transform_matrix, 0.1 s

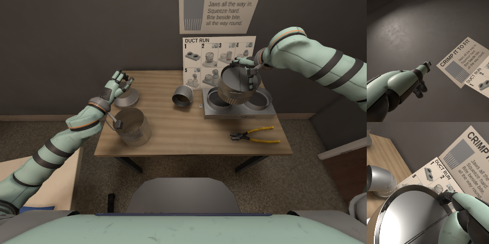R 522 -220 306, -1 0 -100, 96 29 0, 81, tips 2 -24 93, 18 110 89, 4 110 91. L 490 216 300, 76 -26 -59, -56 20 -81, 0, tips 54 -80 67, 19 -67 88, 4 -71 93. Base. Head 0 54. Camera 103 -2 680, 51 0 -86, 0 -100 0
right matrix: -0.293 0.956 -0.005 0.522 0.956 0.293 0.004 -0.220 0.006 -0.003 -1.000 0.306; gripper: 0.081; thumb: 0.002 -0.024 0.093; index: 0.018 0.110 0.089; middle: 0.004 0.110 0.091
left matrix: -0.323 -0.560 0.763 0.490 -0.946 0.196 -0.257 0.216 -0.006 -0.805 -0.593 0.300; gripper: 0.000; thumb: 0.054 -0.080 0.067; index: 0.019 -0.067 0.088; middle: 0.004 -0.071 0.093
base: 0.000 0.000 0.000
head: 0.000 0.951

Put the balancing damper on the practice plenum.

right matrix: -0.293 0.956 -0.006 0.524 0.956 0.293 0.002 -0.219 0.003 -0.006 -1.000 0.306; thumb: 0.014 -0.050 0.062; index: 0.020 0.121 0.080; middle: 0.002 0.133 0.070
left matrix: -0.323 -0.561 0.762 0.492 -0.946 0.194 -0.259 0.217 -0.002 -0.804 -0.594 0.299; thumb: 0.054 -0.080 0.068; index: 0.019 -0.068 0.088; middle: 0.004 -0.071 0.094
base: -0.001 -0.001 -0.007
